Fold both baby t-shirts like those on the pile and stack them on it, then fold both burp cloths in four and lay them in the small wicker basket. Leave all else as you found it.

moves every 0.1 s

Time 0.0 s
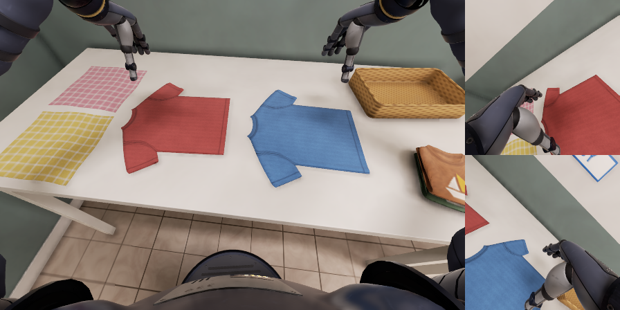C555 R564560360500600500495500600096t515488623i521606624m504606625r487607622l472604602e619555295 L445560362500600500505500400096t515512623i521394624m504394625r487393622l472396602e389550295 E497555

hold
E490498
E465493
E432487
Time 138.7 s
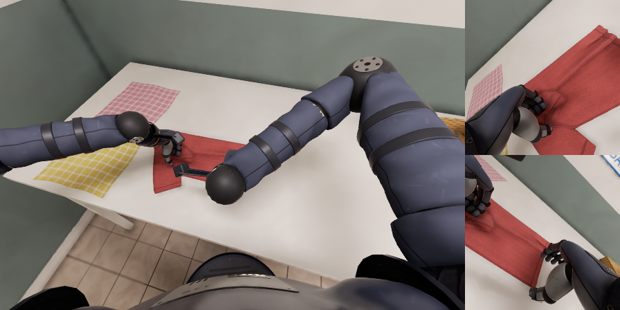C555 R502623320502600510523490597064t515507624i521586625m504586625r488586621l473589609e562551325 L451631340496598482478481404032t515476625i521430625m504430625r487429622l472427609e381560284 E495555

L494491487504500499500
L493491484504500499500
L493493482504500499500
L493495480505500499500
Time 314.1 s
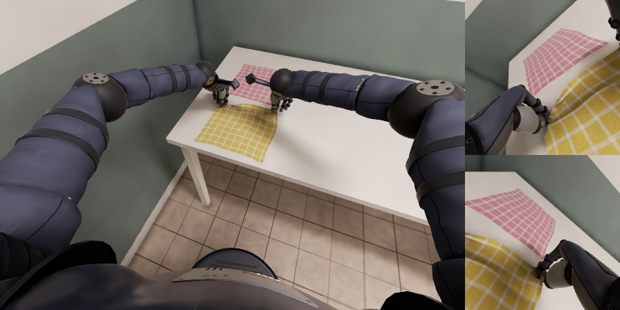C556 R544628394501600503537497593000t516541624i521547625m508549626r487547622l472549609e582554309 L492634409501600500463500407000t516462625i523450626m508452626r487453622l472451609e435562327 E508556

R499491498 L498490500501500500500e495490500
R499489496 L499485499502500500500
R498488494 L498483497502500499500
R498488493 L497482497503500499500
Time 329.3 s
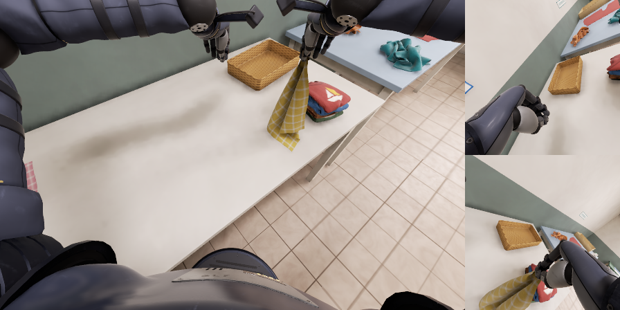C556 R550565375503597524514476596000t516541624i521547625m508549626r487547622l472549609e608519288 L495570383504597524486524404000t514458623i521449625m504450625r487449622l472447609e414528318 E508556

Lt501498499
hold
hold
hold
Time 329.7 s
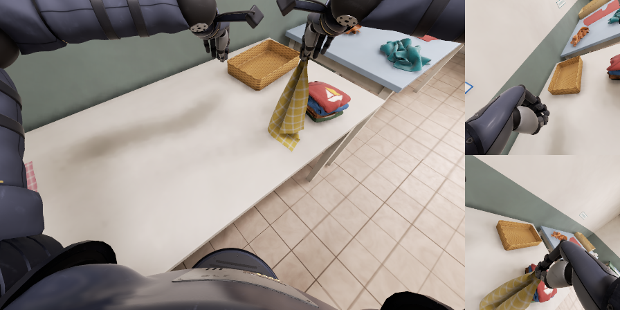C556 R550565375503597524514476596000t516541624i521547625m508549626r487547622l472549609e608519288 L495570383504597524486524404000t514458623i521449625m504450625r487449622l472447609e414528318 E508556

hold
Li500501500
hold
hold
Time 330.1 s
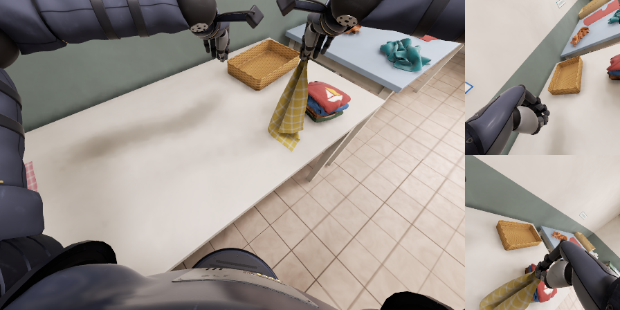C556 R550565375503597524514476596000t516541624i521547625m508549626r487547622l472549609e608519288 L495570383504597524486524404000t514457623i522449626m504450625r487449622l472447609e414528318 E508556

hold
hold
hold
hold
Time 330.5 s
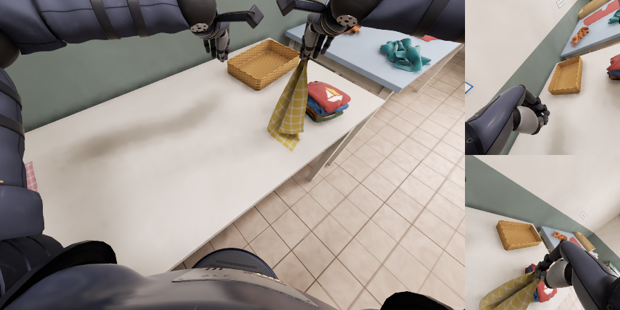C556 R550565375503597524514476596000t516541624i521547625m508549626r487547622l472549609e608519288 L495570383504597524486524404000t514457623i522449626m504450625r487449622l472447609e414528318 E508556

hold
hold
hold
hold
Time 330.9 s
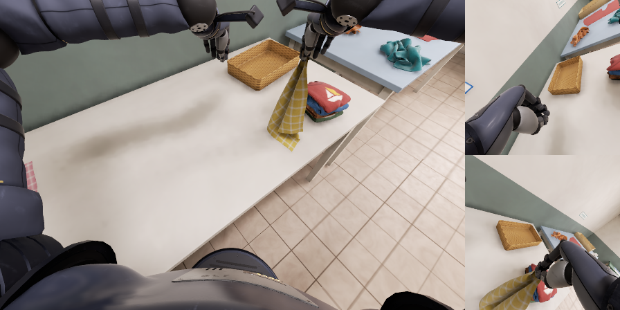C556 R550565375503597524514476596000t516541624i521547625m508549626r487547622l472549609e608519288 L495570383504597524486524404000t514457623i522449626m504450625r487449622l472447609e414528318 E508556

hold
Li500502499
hold
hold
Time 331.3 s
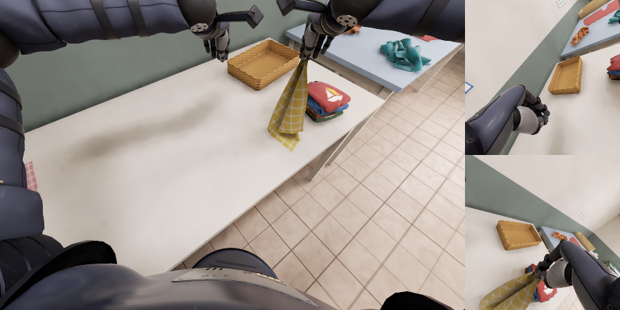C556 R550565375503597524514476596000t516541624i521547625m508549626r487547622l472549609e608519288 L495570383504597524486524404000t514458623i522449625m504450625r487449622l472447609e414528318 E508556

hold
hold
hold
hold
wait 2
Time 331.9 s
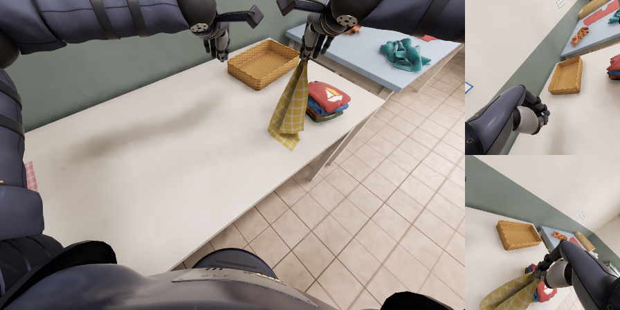C556 R550565375503597524514476596000t516541624i521547625m508549626r487547622l472549609e608519288 L495570383504597524486524404000t514457623i522449625m504450625r487449622l472447609e414528318 E508556

hold
hold
hold
hold
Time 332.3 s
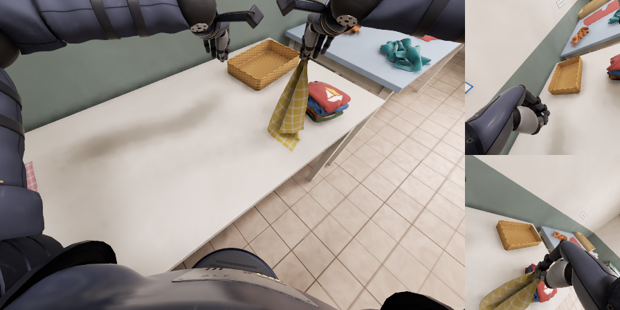C556 R550565375503597524514476596000t516541624i521547625m508549626r487547622l472549609e608519288 L495570383504597524486524404000t514457623i522449625m504450625r487449622l472447609e414528318 E508556

hold
hold
hold
hold
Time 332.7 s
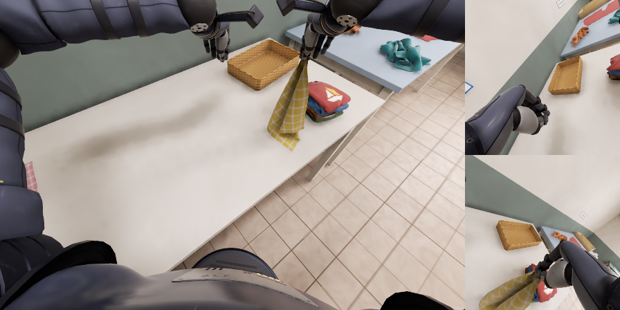C556 R550565375503597524514476596000t516541624i521547625m508549626r487547622l472549609e608519288 L495570383504597524486524404000t514457623i522449625m504450625r487449622l472447609e414528318 E508556

R499498501500502500500
R498496502500504500500
R497495502500505500500
R497494503500506500500
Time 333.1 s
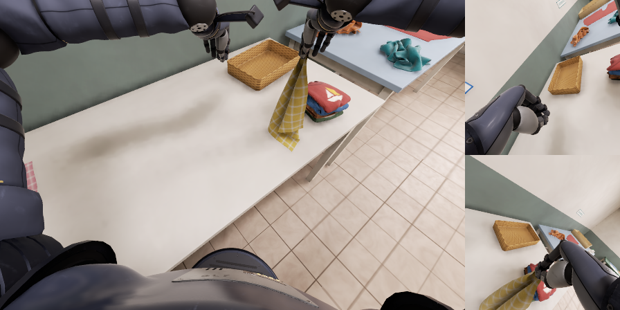C556 R549563376505597524520476595000t516541624i521547625m508549626r487547622l472549609e606518290 L495570383504597524486524404000t514457623i522449625m504450625r487449622l472447609e414528318 E508556

R497493503500507500500
R497493504500508500500
R497492504500509500500
R495491504500510500500
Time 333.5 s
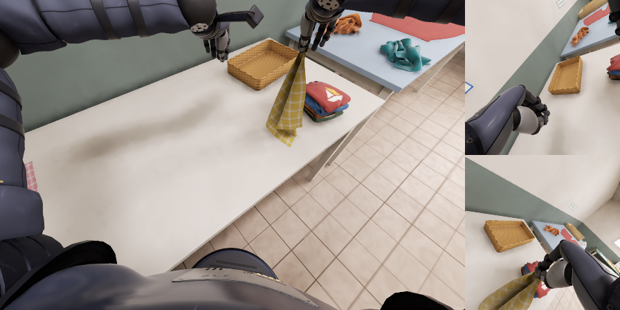C556 R548560378507597523532476592000t516541624i521547625m508549626r487547622l472549609e601516292 L495570383504597524486524404000t514457623i522449625m504450625r487449622l472447609e414528318 E508556

R495490505500510499500
R495489506500511499500
R495489506500511500500
R495489506500511500500
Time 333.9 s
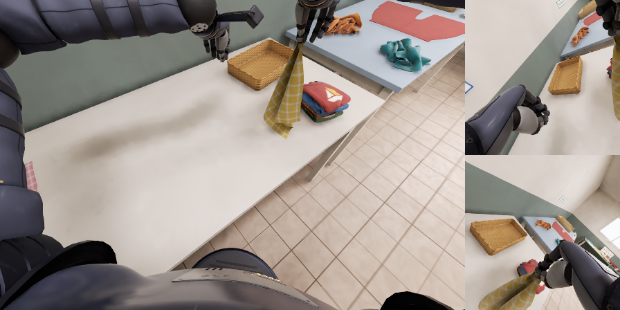C556 R546555380511597521546476585000t516541624i521547625m508549626r487547622l472549609e592513296 L495570383504597524486524404000t514457623i522449625m504450625r487449622l472447609e414528318 E508556

R495489505500512500500 Li500501500
R495490505500512500500
R495490506501511500500
R495490506501511500500
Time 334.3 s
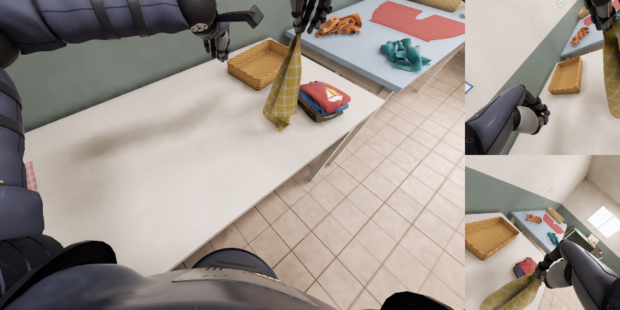C556 R544551383515597519561476576000t516541624i521547625m508549626r487547622l472549609e583511299 L495570383504597524486524404000t514457623i522449626m504450625r487449622l472447609e414528318 E508556

R496490505500510499500
R496490505500510499500
R497491505500509500500
R497493504500508500500 Li499502499
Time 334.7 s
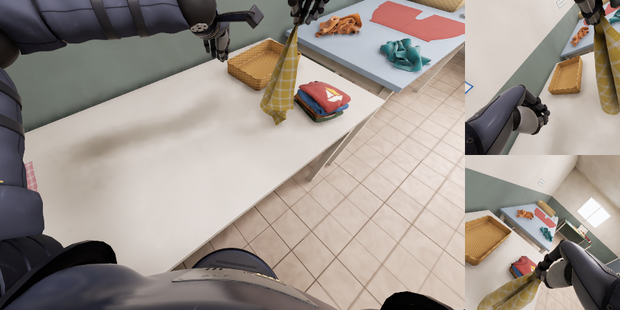C556 R542546385518597517571476566000t515541624i521547625m508549626r487547622l472549609e573510301 L495570383504597524486524404000t514457623i522449626m504450625r487449622l472447609e414528318 E508556

R497494503500507500500
R497494503500507500500
R498494503500506500500
R498496502500504500500
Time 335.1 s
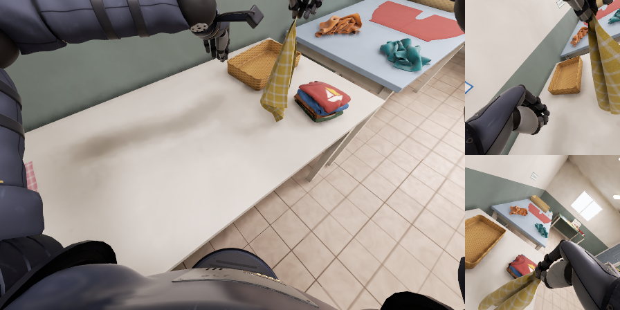C556 R541544386519597515577476559000t515541624i521547625m508549626r487547622l472549609e566511302 L495570383504597524486524404000t514458623i522449625m504450625r487449622l472447609e414528318 E508556

hold
hold
hold
hold
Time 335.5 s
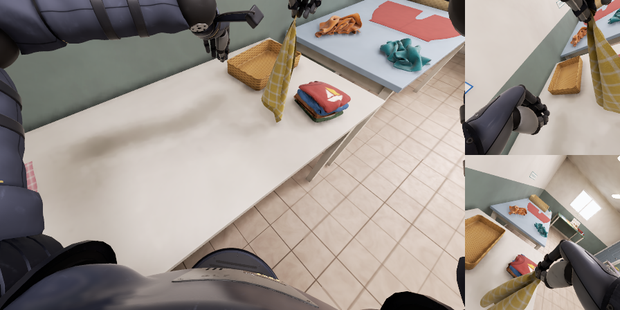C556 R541544386519597515577476559000t515541624i521547625m508549626r487547622l472549609e564511303 L495570383504597524486524404000t514458623i522449625m504450625r487449622l472447609e414528318 E508556

hold
hold
Li500501500
hold
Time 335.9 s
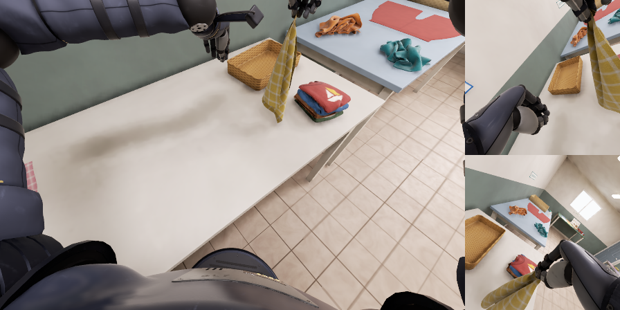C556 R541544386519597515577476559000t515541624i521547625m508549626r487547622l472549609e564511303 L495570383504597524486524404000t514458623i522449626m504450625r487449622l472447609e414528318 E508556

hold
Li500502499
hold
hold
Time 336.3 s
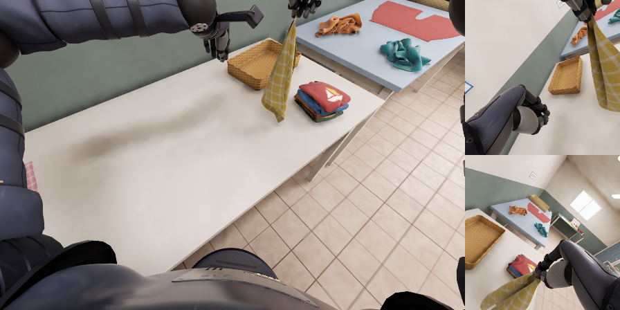C556 R541544386519597515577476559000t515541624i521547625m508549626r487547622l472549609e564511303 L495570383504597524486524404000t514458623i522449625m504450625r487449622l472447609e414528318 E508556

hold
hold
hold
hold
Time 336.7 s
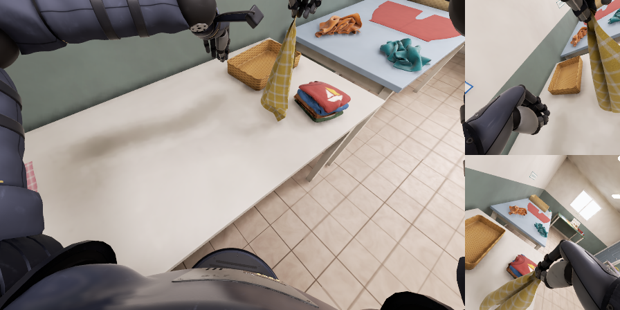C556 R541544386519597515577476559000t515541624i521547625m508549626r487547622l472549609e564511303 L495570383504597524486524404000t514457623i522449625m504450625r487449622l472447609e414528318 E508556

hold
hold
hold
hold
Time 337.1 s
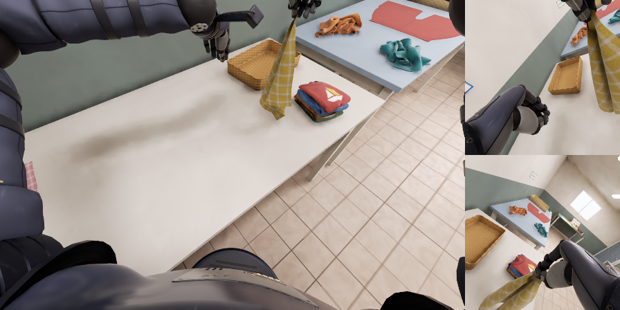C556 R541544386519597515577476559000t515541624i521547625m508549626r487547622l472549609e564511303 L495570383504597524486524404000t514457623i522449625m504450625r487449622l472447609e414528318 E508556

hold
hold
hold
hold
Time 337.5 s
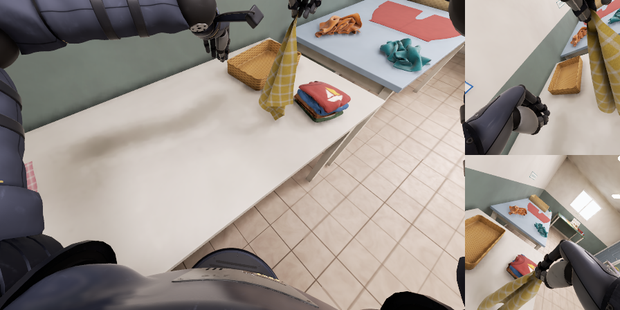C556 R541544386519597515577476559000t515541624i521547625m508549626r487547622l472549609e564511303 L495570383504597524486524404000t514457623i522449625m504450625r487449622l472447609e414528318 E508556

hold
hold
hold
hold
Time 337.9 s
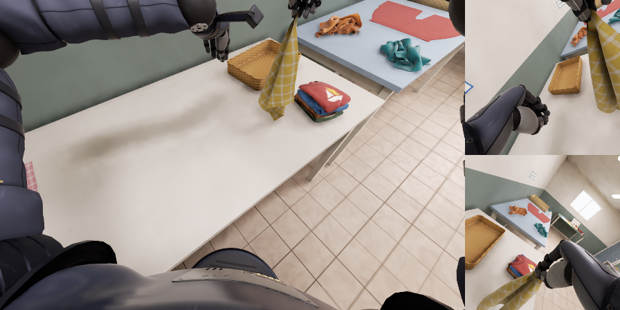C556 R541544386519597515577476559000t515541624i521547625m508549626r487547622l472549609e564511303 L495570383504597524486524404000t514457623i522449625m504450625r487449622l472447609e414528318 E508556

hold
hold
hold
hold
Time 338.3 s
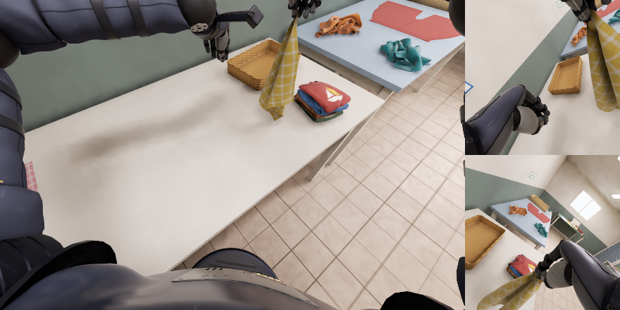C556 R541544386519597515577476559000t515541624i521547625m508549626r487547622l472549609e564511303 L495570383504597524486524404000t514457623i522449625m504450625r487449622l472447609e414528318 E508556

hold
hold
hold
hold
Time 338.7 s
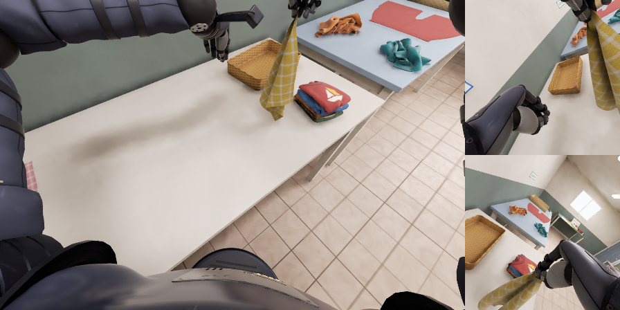C556 R541544386519597515577476559000t515541624i521547625m508549626r487547622l472549609e564511303 L495570383504597524486524404000t514457623i522449625m504450625r487449622l472447609e414528318 E508556

hold
hold
hold
hold
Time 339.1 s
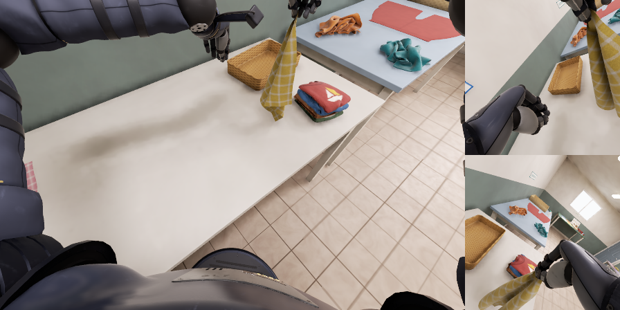C556 R541544386519597515577476559000t515541624i521547625m508549626r487547622l472549609e564511303 L495570383504597524486524404000t514457623i522449625m504450625r487449622l472447609e414528318 E508556

hold
hold
hold
hold
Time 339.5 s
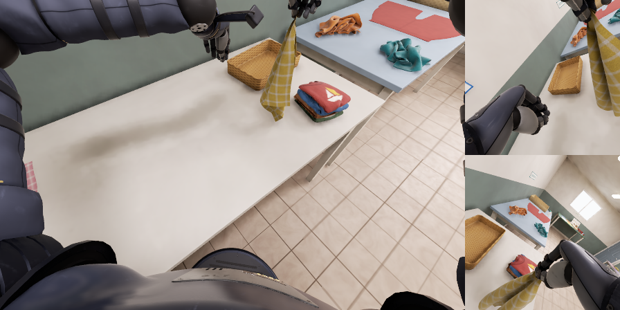C556 R541544386519597515577476559000t515541624i521547625m508549626r487547622l472549609e564511303 L495570383504597524486524404000t514457623i522449625m504450625r487449622l472447609e414528318 E508556

hold
hold
Li499502500
hold
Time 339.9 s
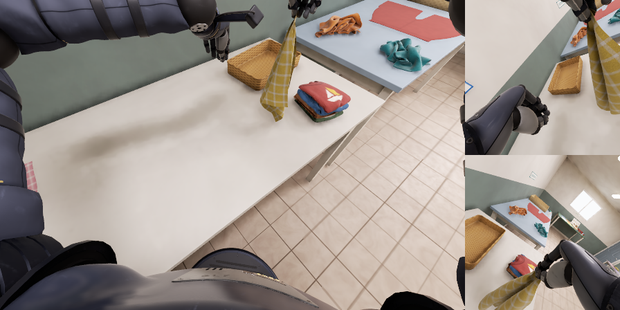C556 R541544386519597515577476559000t515541624i521547625m508549626r487547622l472549609e564511303 L495570383504597524486524404000t514457623i522449626m504450625r487449622l472447609e414528318 E508556

Lt501497500i499503499
hold
hold
hold
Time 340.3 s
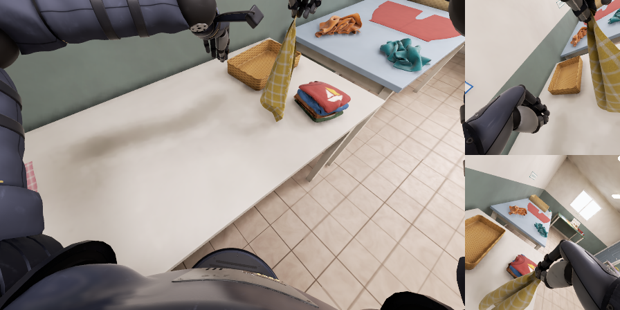C556 R541544386519597515577476559000t515541624i521547625m508549626r487547622l472549609e564511303 L495570383504597524486524404000t514457624i522449626m504450625r487449622l472447609e414528318 E508556

Lt501498499
hold
hold
Li500502499
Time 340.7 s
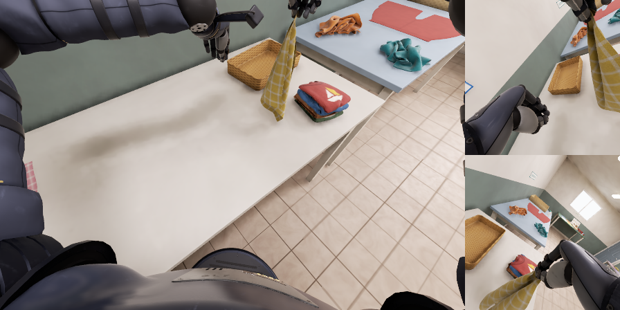C556 R541544386519597515577476559000t515541624i521547625m508549626r487547622l472549609e564511303 L495570383504597524486524404000t514457623i522449626m504450625r487449622l472447609e414528318 E508556

hold
hold
hold
hold
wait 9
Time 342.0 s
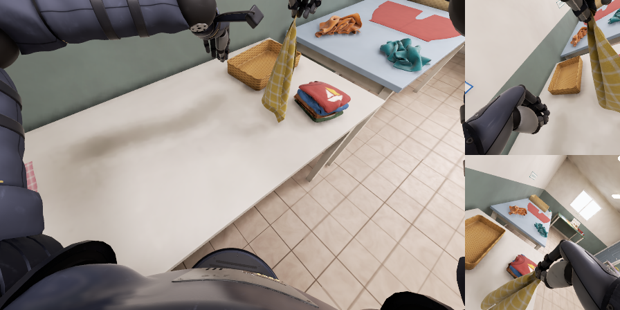C556 R541544386519597515577476559000t515541624i521547625m508549626r487547622l472549609e564511303 L495570383504597524486524404000t514457623i522449626m504450625r487449622l472447609e414528318 E508556

hold
hold
hold
hold
